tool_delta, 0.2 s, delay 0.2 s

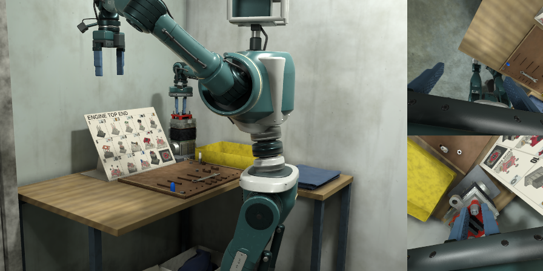R -110 262 2122, 0 100 1, -97 0 -24, 24. L -288 47 1348, 0 100 0, 34 0 94, 110. Base. Camera 1330, 0 18 98, 100 -2 0

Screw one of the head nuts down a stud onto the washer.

R500500500500500540476 B500500500
